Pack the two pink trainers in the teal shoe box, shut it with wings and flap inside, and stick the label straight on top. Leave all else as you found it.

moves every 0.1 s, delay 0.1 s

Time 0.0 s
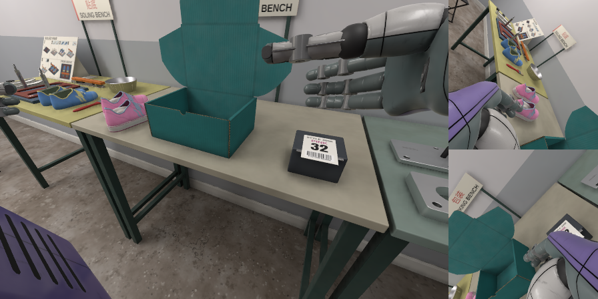C533 R520511302423522560563534570096t515488623i521606624m504606625r487607622e594542241 L415523322567515573574474438096t515512623i521394624m504394625r487393622e389550209 E536533

hold
R500498500 L500498500
R500493499e501491497 L500494499e499493499
R499487499e502483494 L500488499e498487499
R499482499e501478493 L499482499e497482500
R500477500e501474494 L499477500e495478501
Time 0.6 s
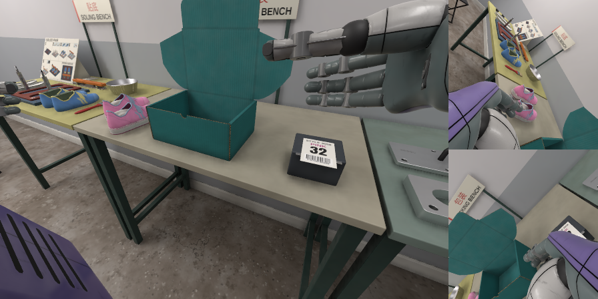C533 R520510302423522560563534570096t515488623i521606624m504606625r487607622e595542241 L416522323567514573574474438096t515512623i521394624m504394625r487393622e389551210 E536533

R500473500e500471495 L500473500e494475503
R500473500e500473496 L501473500501500500500e494476503
R500478500501500499500e500478496 L500479500e496480501
R500482500e500481496 L500482500e496483501
R500484500500500500500e500484496 L500484500e497485502
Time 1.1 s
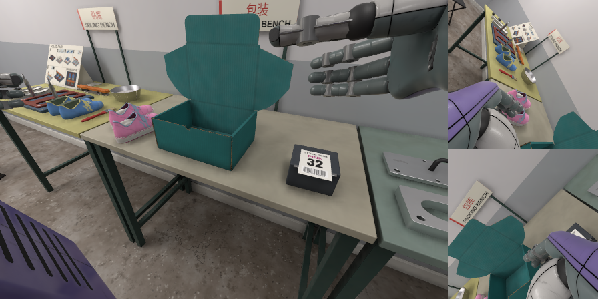C533 R521508304423522560564533570096t515488623i521606624m504606625r487607622e596538240 L417520324567514573574474438096t515512623i521394624m504394625r487393622e388550212 E536533

R500481500e499480496 L500480500e496483503
R500479500e500478495 L500479500e496481503
R500477500e500476495 L500478500e495480503
R500478500e500477495 L500479500e496481503
R500479500e500478495 L500478500e495481503
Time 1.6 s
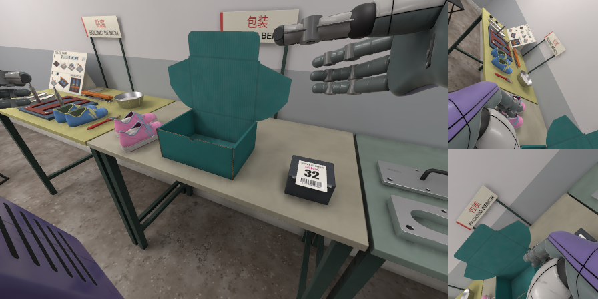C533 R523508306423522560564533570096t515488623i521606624m504606625r487607622e597538240 L419520326567514573574474437096t515512623i521394624m504394625r487393622e387551216 E536533

R500479500e499479495 L500479500e495482504
R501479500e499478494 L500479500e495482505
R501481500e500479493 L500481501e495483505
R501486501e500482493 L501485501e496486505
R501491501e500488493 L501490501499500500500e497492505
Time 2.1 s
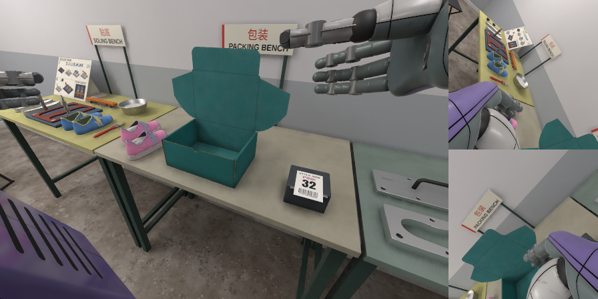C533 R525509309423522560563533570096t515488623i521606624m504606625r487607622e599538239 L420521329567514573574474437096t515512623i521394624m504394625r487393622e387553221 E536533

R501497501e500495496 Le498498505
R500501501499500501500 L500500501
hold
hold
hold
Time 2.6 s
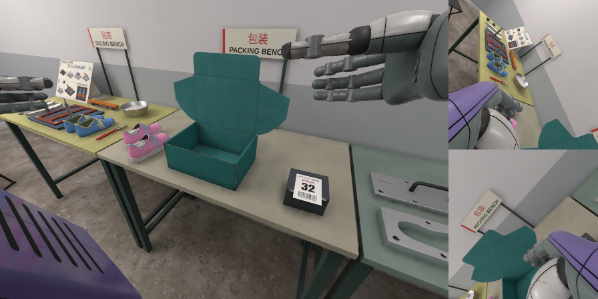C533 R526511310423522560563534569096t515488623i521606624m504606625r487607622e600539238 L422523330567515573574474438096t515512623i521394624m504394625r487393622e386555223 E536533

hold
B500502500
B500505501
L499500500 B501509502
B501512502
B501515503
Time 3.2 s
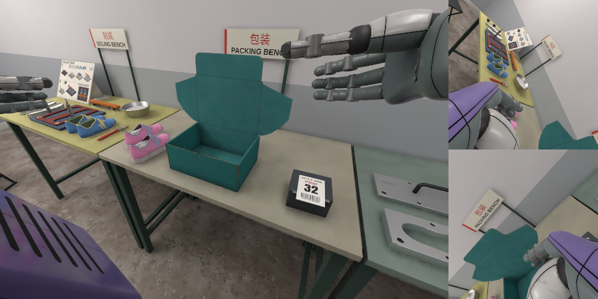C533 R526511310423522560563534570096t515488623i521606624m504606625r487607622e600539238 L421523330567515573574474438096t515512623i521394624m504394625r487393622e387555223 E536533

B502519504
B502522504
B502525504
B502527505
B503529506
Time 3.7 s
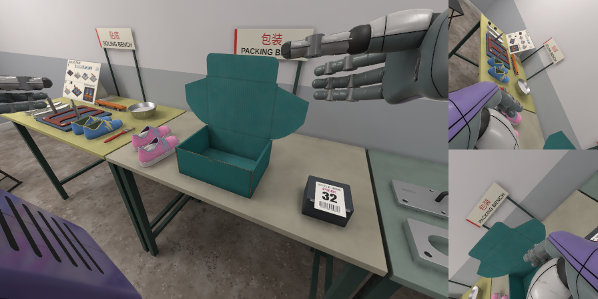C533 R526511310423522560563534569096t515488623i521606624m504606625r487607622e601539237 L421523330567515573574474438096t515512623i521394624m504394625r487393622e387555222 E536533

B503532506
B503534506
B503535506
B503537507
B503537507
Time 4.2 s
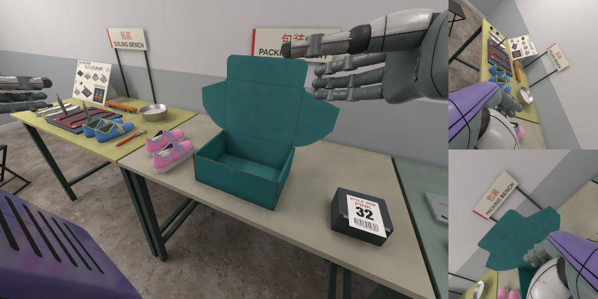C533 R526511310423522560563534569096t515488623i521606624m504606625r487607622e601538237 L421523330567515573574474438096t515512623i521394624m504394625r487393622e388555222 E536533

B503538507
B503538507
B503539507
B503539507
B503537507
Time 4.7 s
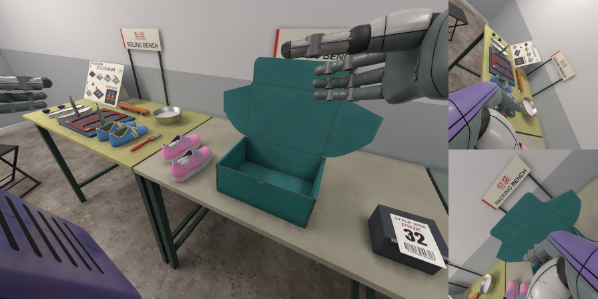C533 R526511310423522560563534569096t515488623i521606624m504606625r487607622e601538237 L421523330567515573574474438096t515512623i521394624m504394625r487393622e388555222 E536533

B503537507
B503535507
B503534507
B503532506
B503530505
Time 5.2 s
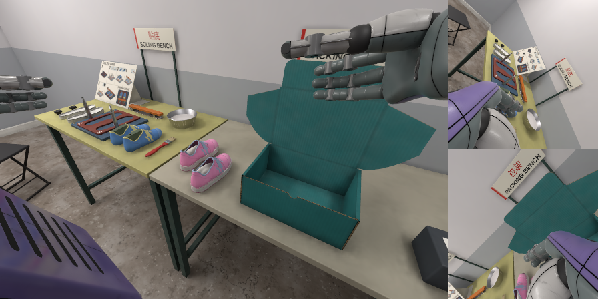C533 R526511310423522560563534569096t515488623i521606624m504606625r487607622e601538237 L421523330567515573574474438096t515512623i521394624m504394625r487393622e388555222 E536533

B502528505
B502524505
B502522504
B502519503
B501516503
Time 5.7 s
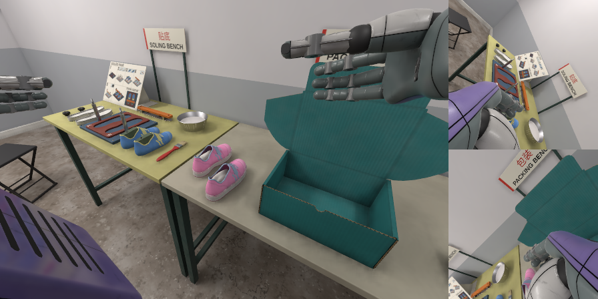C533 R526511310423522560563534569096t515488623i521606624m504606625r487607622e601538238 L421523330567515573574474438096t515512623i521394624m504394625r487393622e387555223 E536533

B501513503
B501509502
B500506501
hold
hold
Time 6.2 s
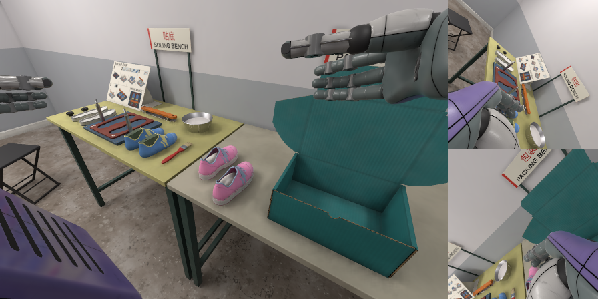C533 R526511310423522560563534569096t515488623i521606624m504606625r487607622e600538238 L421523330567515573574474438096t515512623i521394624m504394625r487393622e386555223 E536533

hold
hold
hold
hold
hold
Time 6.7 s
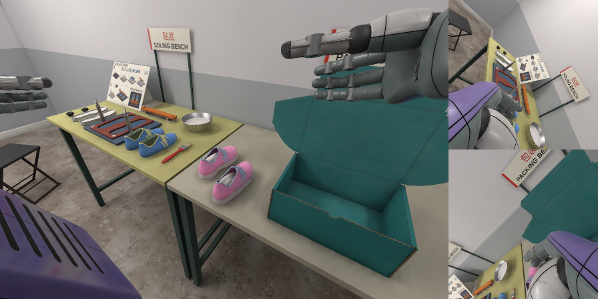C533 R526511310423522560563534569096t515488623i521606624m504606625r487607622e600538238 L421523330567515573574474438096t515512623i521394624m504394625r487393622e386555223 E536533

hold
E491500
E468500
E435501
E405501
E389502
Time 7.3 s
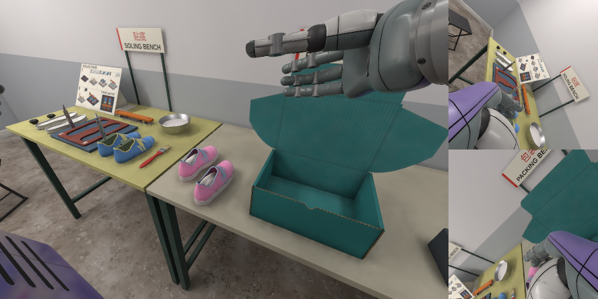C533 R512511313414522546551534579096t515488623i521606624m504606625r487607622e596538254 L406523316554515583583474450096t515512623i521394624m504394625r487393622e388555205 E527533

E393501
E418501
hold
hold
hold
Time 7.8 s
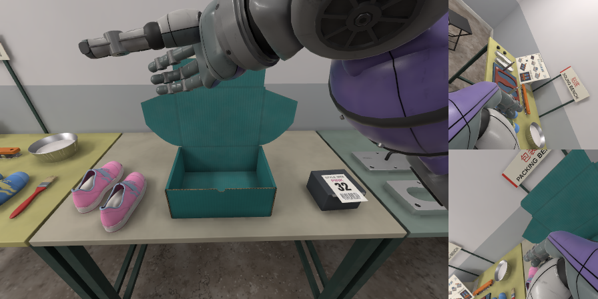C534 R472511310402522504511534593096t515488623i521606624m504606625r487607622e574538294 L376522266512515598596474492096t515512623i521394624m504394625r487393622e409555158 E501533

hold
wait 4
L500502501
L499504502500500498500
L497508503500500496500e497508503
L497512505501501495500e496512507
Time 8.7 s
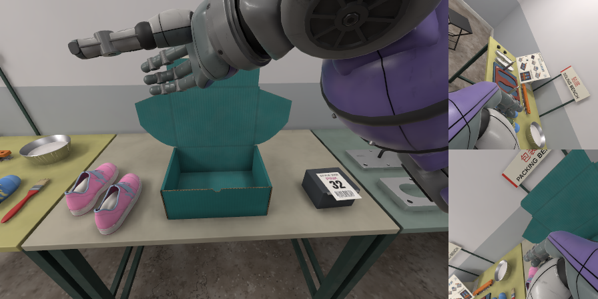C534 R471511309402522502510534593096t515488623i521606624m504606625r487607622e573538295 L375523264511514598596473493096t515512623i521394624m504394625r487393622e410555157 E500533

L497515508501501494500e495514508
L497518510500501493500e493515511
L498522512500502492500e493518514
L499525515500502491500e493520515
L501527519499503491500e491521519
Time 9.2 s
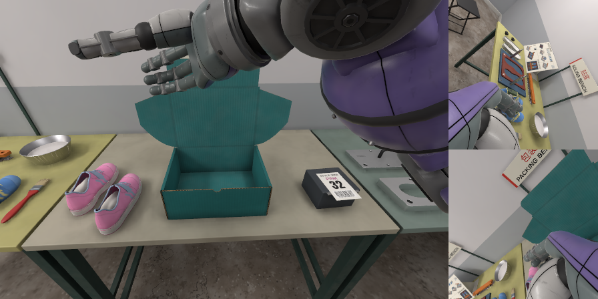C534 R471511309402522502510534593096t515488623i521606624m504606625r487607622e573538295 L373532269515512598592461491096t515512623i521394624m504394625r487393622e407564162 E500533

L504528523499504490500e490523522
L507529527498505489500e489523525
L511529530497505490500e488521528
L515530533497506490500e490522530
L520529535496507491500e490521533
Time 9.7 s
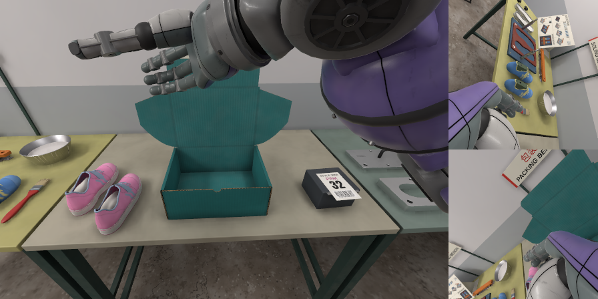C534 R471511309402522503510534593096t515488623i521606624m504606625r487607622e573538295 L377548282525510596582444485096t515512623i521394624m504394625r487393622e402576175 E500533

L524526537495508493500e489518536
L528524539495509493500e489517539
L532522539494509495500e490514541
L534519537494509497500e491510541
L536516536493509499500e491506542
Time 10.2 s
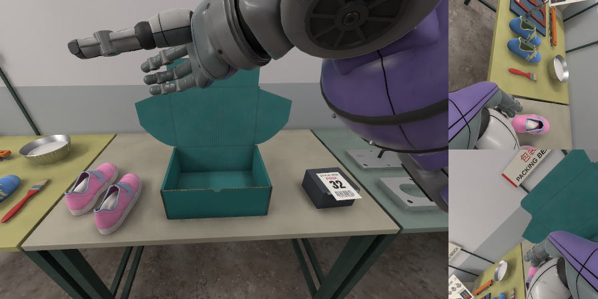C534 R471511309402522503510534593096t515488623i521606624m504606625r487607622e573538295 L392562303541514590570432478096t515512623i521394624m504394625r487393622e396586195 E500533

L537514535493509501500e491503544
L536511531493509503500e491499542
L535510528492508505500e492496541
L533509526492507508500e492492541
L529508522493506509500e493489537
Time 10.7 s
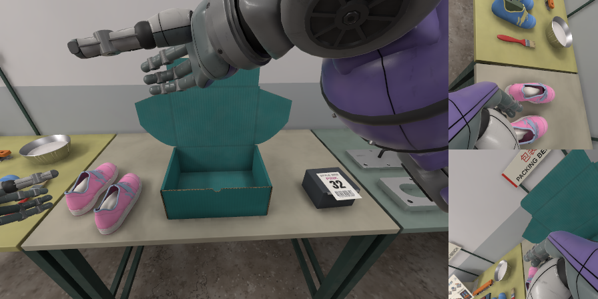C534 R471511309402522503510534593096t515488623i521606624m504606625r487607622e573538295 L412570320554527580569431476096t515512623i521394624m504394625r487393622e392587219 E500533

L525507518493504510500e493487534
L520506515494503512500e495485532
L515505513494502513500e495483529
L511505511494501513500e494481526
L505504509495499514500e494481522
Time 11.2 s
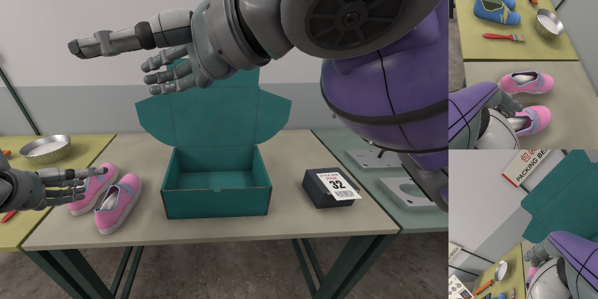C534 R471511309402522503510534593096t515488623i521606624m504606625r487607622e573538295 L424575330552548571580444479096t515512623i521394624m504394625r487393622e388580237 E500533

L500503507496498514500e495481519
L497501506497497514500e495481516
L494501505497496513500e495481514
L491500504498496512500e495482511
L490499502499496512500e496484508
